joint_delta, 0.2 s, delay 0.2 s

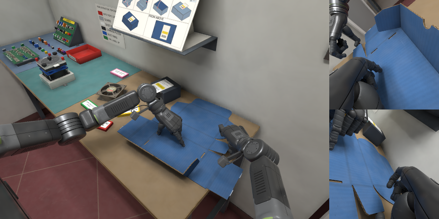R joints 67 36 -69 64 107 -33 -55, 664 -160 30, 33 23 -92, 52 77 38, 33, tips 14 13 108, 16 78 107, 7 43 74, -10 40 67, -22 39 60. L joints 57 12 -39 66 67 -80 -56, 568 32 12, 7 -1 -100, -8 100 -1, 73, tips 15 14 122, 15 -104 124, 6 -43 75, -10 -40 66, -21 -39 60. Torso joints 251. Base. Camera 121 -313 643, 59 49 -64, 62 -79 -3

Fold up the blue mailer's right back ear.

R587475411546420524674495t505505497r500500500l500500500 L492496493483494506490484t502481505i501513503m500500500r499500500l500500500 T499 B500500501
